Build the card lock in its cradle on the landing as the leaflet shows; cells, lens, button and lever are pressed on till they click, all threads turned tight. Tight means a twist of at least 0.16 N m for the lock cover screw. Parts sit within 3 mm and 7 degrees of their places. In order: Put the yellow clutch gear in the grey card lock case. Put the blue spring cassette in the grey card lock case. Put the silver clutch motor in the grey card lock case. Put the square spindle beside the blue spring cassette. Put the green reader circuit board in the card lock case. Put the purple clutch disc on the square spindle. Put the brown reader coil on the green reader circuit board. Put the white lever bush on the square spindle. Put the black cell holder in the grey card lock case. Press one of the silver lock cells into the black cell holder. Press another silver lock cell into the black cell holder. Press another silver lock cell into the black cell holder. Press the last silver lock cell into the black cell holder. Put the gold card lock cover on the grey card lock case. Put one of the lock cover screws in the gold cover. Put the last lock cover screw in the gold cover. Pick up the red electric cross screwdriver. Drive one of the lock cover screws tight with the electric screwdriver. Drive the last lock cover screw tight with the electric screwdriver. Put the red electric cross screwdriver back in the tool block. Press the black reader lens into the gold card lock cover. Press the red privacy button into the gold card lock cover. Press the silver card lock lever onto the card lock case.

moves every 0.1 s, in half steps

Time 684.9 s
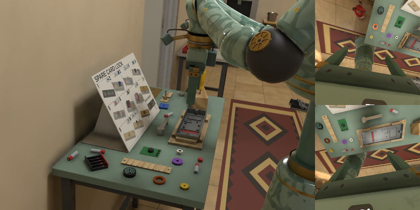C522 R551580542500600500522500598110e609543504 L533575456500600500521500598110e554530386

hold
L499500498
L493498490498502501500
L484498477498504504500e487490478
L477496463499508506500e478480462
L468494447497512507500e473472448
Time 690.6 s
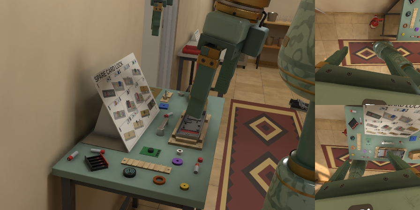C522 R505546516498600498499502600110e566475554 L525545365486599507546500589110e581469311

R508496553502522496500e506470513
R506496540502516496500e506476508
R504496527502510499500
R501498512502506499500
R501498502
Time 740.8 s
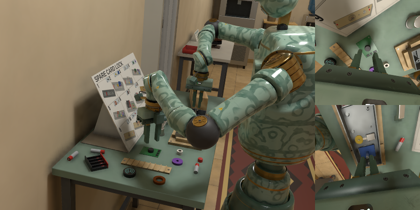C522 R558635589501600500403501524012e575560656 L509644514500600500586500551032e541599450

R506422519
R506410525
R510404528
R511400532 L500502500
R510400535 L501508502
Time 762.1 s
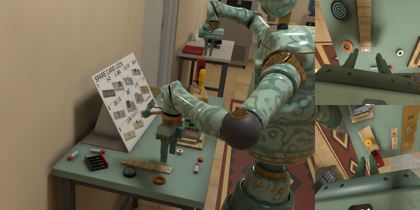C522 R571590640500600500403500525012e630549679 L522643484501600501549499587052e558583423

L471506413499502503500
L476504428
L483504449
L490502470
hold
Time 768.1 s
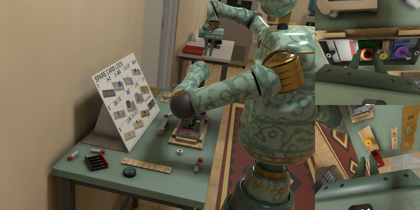C522 R571590640500600500403500525012e630549679 L551645565500600500550500587036e532598495

L502502499
L502502499
hold
L500502500
L500504500
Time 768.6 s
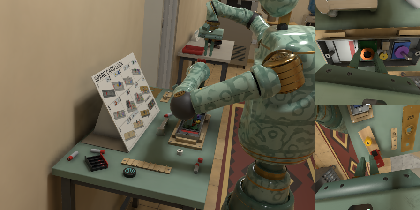C522 R571590640500600500403500525012e630549679 L551646565500600500550500587036e532599495

L502506499
L502508499
L500508500
L500506500
hold
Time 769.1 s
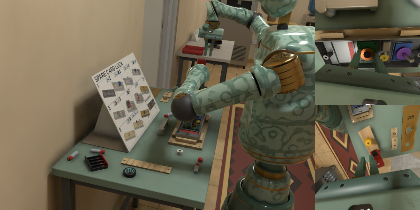C522 R571590640500600500403500525012e630549679 L551648565500600500550500587036e533600495

hold
L501502497500500500510
L501502497500500500508
hold
L500498500
L500494500
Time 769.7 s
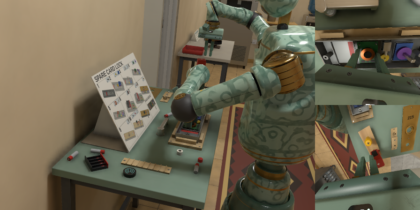C522 R571590640500600500403500525012e630549679 L551648565500600500550500587044e533601495

L499486498
L496478489500502500500
L492470471500504500500
L486468446500508500500e487482448
L476472422500512500500e492488420
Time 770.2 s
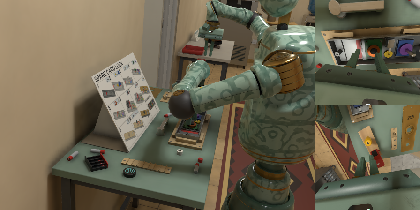C522 R571590640500600500403500525012e630549679 L549642559500600500552500585044e530596489

L473482408500512500490e499490403
L473490401499514498500e509492396
L470498398497516499500e521498394
L470504398498514501500e534502394
L473512401498514501500
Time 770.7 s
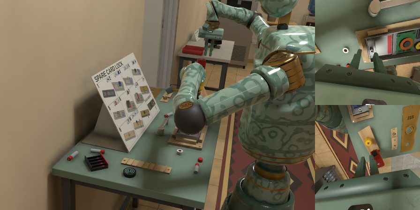C522 R571590640500600500403500525012e630549679 L541640532500600500563500577034e535595460

L473520408498514501500
L477520425500510500500
L485514450500506500500
L492508471498504501500
hold
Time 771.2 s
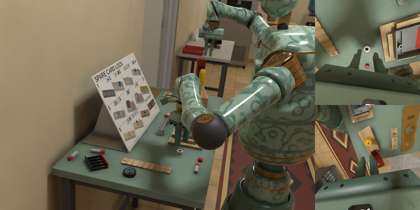C522 R571590640500600500403500525012e630549679 L536644514500600500570500572034e544595442

hold
hold
L500512500
L498526501
L499534503
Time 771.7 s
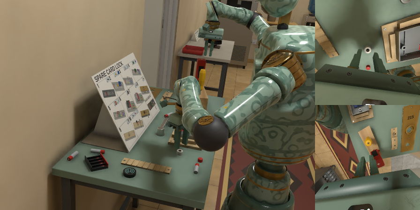C522 R571590640500600500403500525012e630549679 L535647514500600500570500572034e545596442

L501536502
L500528500e513524502
L500518500
L500510500
hold
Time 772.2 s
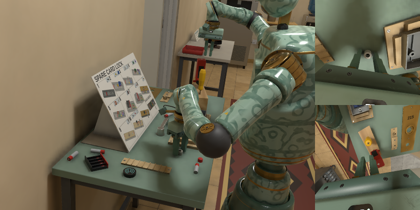C522 R571590640500600500403500525012e630549679 L535654515500600500570500572034e547601443

hold
L502500499500500500479
hold
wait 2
L500498500
hold
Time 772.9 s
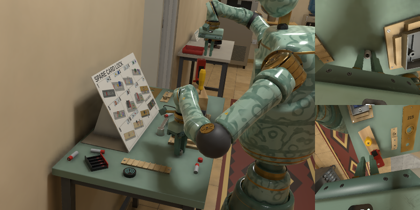C522 R571590640500600500403500525012e630549679 L535654515500600500570500572020e548601443

L500500500500500500490
hold
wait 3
L503492501
L503482503
L505468515500502500500
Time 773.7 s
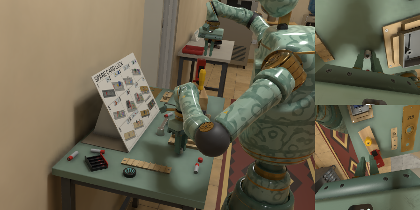C522 R571590640500600500403500525012e630549679 L536651515500600500570500572020e547600443

L508456531500504500500
L516446554500504500500
L522442571499506498500
L525444580499508498500
L524452585500508500500
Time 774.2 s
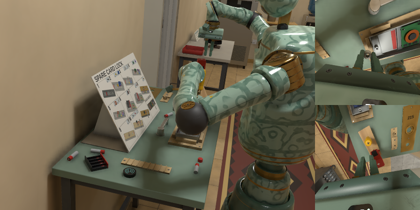C522 R571590640500600500403500525012e630549679 L541637533500600499574500567020e534594459

L526464590500510500500e463482603
L529478594502510499500e476494605
L530490597502510499500e487498606
L529496600502510499500e498500606
L530500602502510499500e506504606
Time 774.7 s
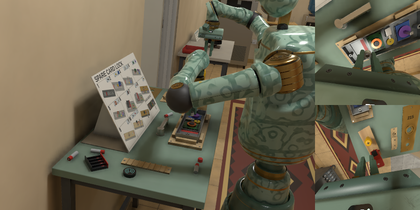C522 R571590640500600500403500525012e630549679 L549632560501600499580500560020e528590489

L530500602503510501500e515504602
L529500600503510501500e523504600
L528502596503510501500e529506594
L523508583502508499500e532512578
L518512566502506499500e532514559
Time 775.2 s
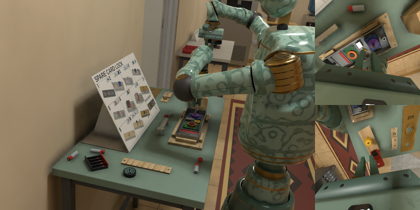C522 R571590640500600500403500525012e630549679 L556634585500600498585500553020e534591516

L511512540e524514534
L506512519503502501500
L502508506
hold
hold
hold
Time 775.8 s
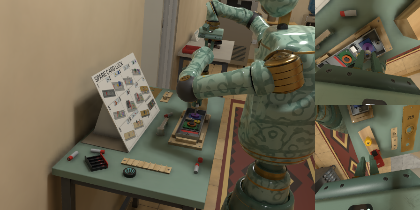C522 R571590640500600500403500525012e630549679 L557636589500600500586500552020e538593521

L500502500
L500504500
L500504500
L499504498
L501504497
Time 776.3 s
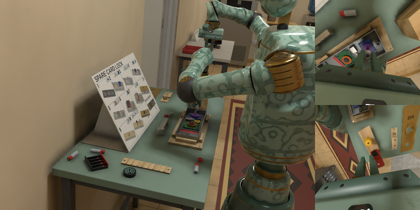C522 R571590640500600500403500525012e630549679 L557637589500600500586500552020e538594520

L502504499
L500502500
L500502500
hold
L502502499
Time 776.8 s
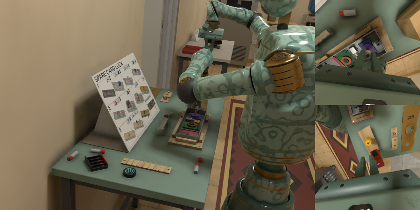C522 R571590640500600500403500525012e630549679 L557638589500600500586500552020e538595520

hold
L502502499
L500504500
L500506500
L502508499
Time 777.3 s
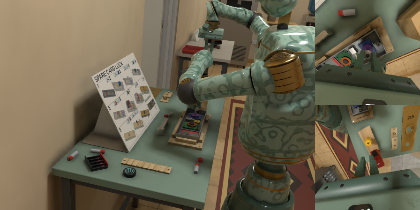C522 R571590640500600500403500525012e630549679 L557639590500600500586500552020e539596520

L501510497
L499508498
L500508500
L500508500
L502510499
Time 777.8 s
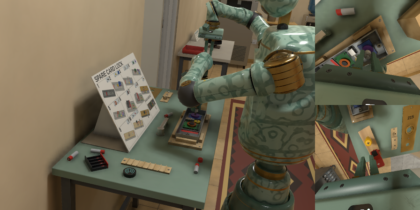C522 R571590640500600500403500525012e630549679 L557642589500600500586500552020e539597520

L502510499
L500508500
L500508500
L500510500
L499510498
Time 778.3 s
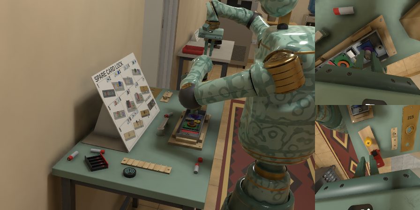C522 R571590640500600500403500525012e630549679 L557645590500600499586500552020e540599520

L501508497
L502506499
hold
hold
L500500500
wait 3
L502500499500500500510
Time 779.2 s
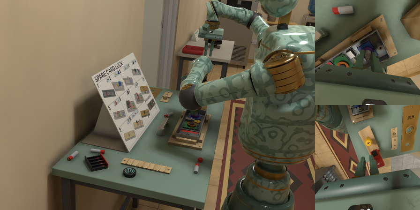C522 R571590640500600500403500525012e630549679 L557645589500600500586500552020e541600519

L502500499500500500507
hold
L500498500
R499500496500498500540 L500496500
R493498492500494500540 L499490498
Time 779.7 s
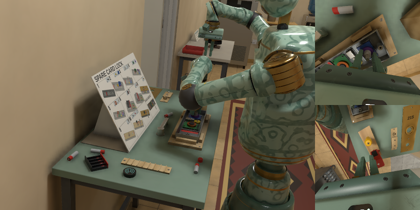C522 R571590640500600500403500524018e630549679 L557645589500600500586500552027e541600519

R484498482500488500540 L499480498
R471500470500480500513 L499466498
R461500460501472502500 L496458495500500500540
R455498454501466502500 L488458483500500500540
R450498451500464500500 L474466466500500500531
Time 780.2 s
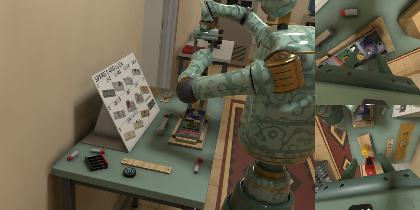C522 R562590631500600500400500503062e617544677 L556636588500600500586500551067e536593518

R449500448500464500500 L459476446500502500500e472490446
R449500448501464502500 L447486431e473500431
R449498449501462502500 L443492424e475500420
R452500451500462500500 L440494421500502500500e480500416
R454506452498466501500 L439496419e487502416
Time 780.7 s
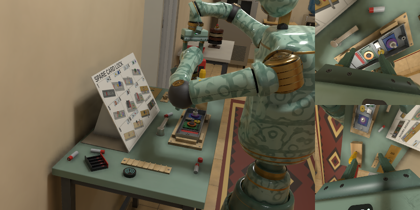C522 R548590617501600501406501467062e598541669 L542632569500600500586500550070e529592499

R455518454499468503500 L439498419498502501500e492502418
R461540460501472502500 L440498421498502501500e497502421
R468562466501476502500 L440498421e501502422
R472582473500480500500 L438500422e506502424
R477594476500482500500 L438500422500502500500e512502429
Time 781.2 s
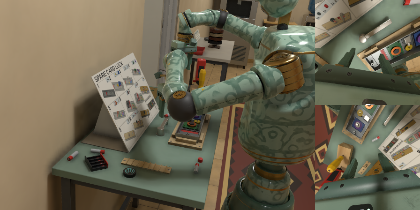C522 R538603606501600500417501444062e584550662 L524632547500600500587500549070e529593476

R478598478499482503500 L438500422e514502434
R478598478499482503500 L438500422e516502442
R478600478501484502500 L438502422e516504448
R478596480501484502500 L434504423e516504454
R481590481501484502500 L433506425e515504463
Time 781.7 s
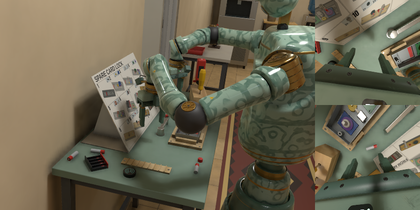C522 R531631600501600500428500431062e576569656 L506633525501600500588499548070e534594460

R484574484501488502500 L432506428e513502470
R491552491501492502500 L432508428498498501500e512504479
R494530496501494502500 L428510431
L426514436
L423516439501498502500
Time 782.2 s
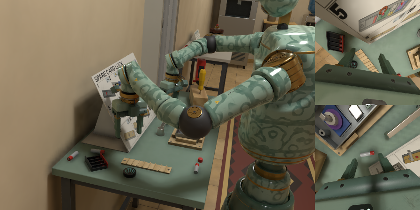C522 R528643597500600500433500426062e574578652 L486636506501600500587499549070e536595456

L418518445
L420520451
L425520460499500504500
L437518468
L455512479
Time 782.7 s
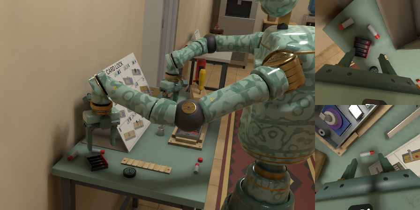C522 R528643597500600500433500426062e574577652 L465642493501600501587499550070e532593465

L473506490
L489500497
hold
hold
hold
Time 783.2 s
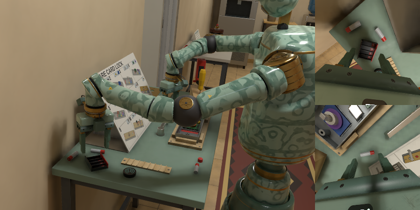C522 R528643597500600500433500426062e574577652 L462643491500600500587500550070e531592467

hold
hold
L501498502
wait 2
L499512504500504500500
L496526508
R500500500 L497536509500504500500
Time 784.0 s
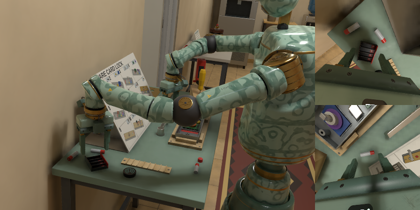C522 R528643597500600500433500426062e574577652 L461646492500600500588500548070e530592469

L499536504
L501530502500502500500
L502520499
L502510499
hold
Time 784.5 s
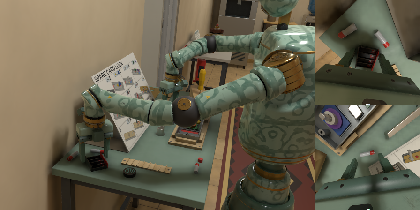C522 R528643597500600500433500426062e574578652 L461653493500600500589500546070e531594472

hold
L500498500500500500482
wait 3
L502498499500500500492
hold
hold
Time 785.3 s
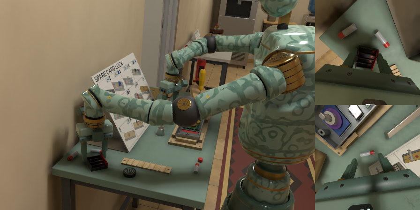C522 R528643597500600500433500426062e574578652 L461653493500600500589500546057e531594472

L500492500
L503484501
L511472501
L522462501
L540458506500496500500
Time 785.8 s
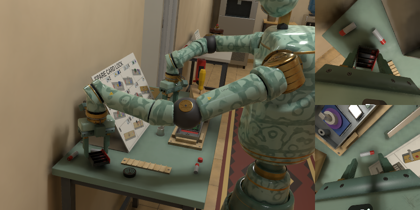C522 R528643597500600500433500426062e574578652 L463647493500600500589500547057e532594468

L561460511499494498500
L578466518501494497500
L587474528501494497500
L590480537501492497500
L589486546501490496500
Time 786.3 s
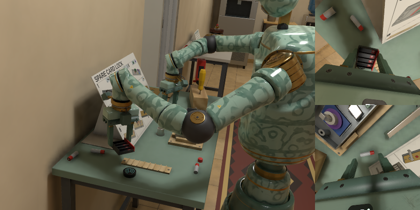C522 R528643597500600500433500426062e574578652 L484639500499600500585501552057e539597453

L585490554501488496500
L581492559501484497500
L577492565501478497500
L573492568499474498500
L574496570499472498500e484498528
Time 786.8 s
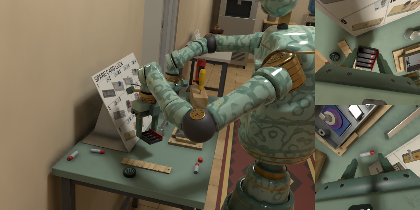C522 R528643597500600500433500426062e574578652 L506636516500600500575500567057e538595452

L575496572501470497500e484502535
L574498570502468499500
L572500569502466499500
L572502569502464499500
L573504566499466498500
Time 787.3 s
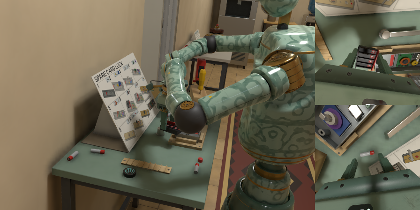C522 R528643597500600500433500426062e574577652 L526636535500600500550500586057e533594463

L572508564499468498500e484504560
L566514558502468499500e492512559
L553522546502474499500e499516547
L538524532502484499500
L520522516500492500500
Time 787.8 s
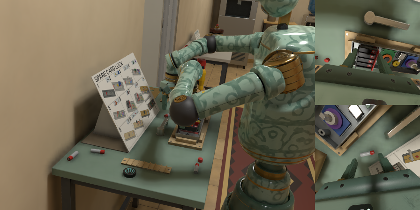C522 R528643597500600500433500426062e574578652 L542641549500600500527500596057e531596477

L508518506500496500500
hold
hold
L500500500
hold
